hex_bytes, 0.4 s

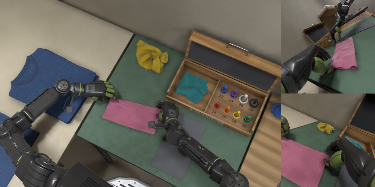R 16 1499 471, -39 89 24, 22 -16 96, 26, tips 15 27 124, 21 67 125, 4 67 125, -13 68 122, -28 70 109. L -203 1493 529, 53 85 -5, -85 52 -8, 27, tips 15 -26 124, 21 -68 125, 4 -68 125, -12 -68 122, -28 -69 109. Base. Camera 2371, -4 94 35, 100 4 0

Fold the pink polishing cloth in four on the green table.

81082175D8127E57C5BBF8008008008008008008008008008008008008008008007BE87376A7E980481EB8C800800800800800800800800800800800800800800800800800800
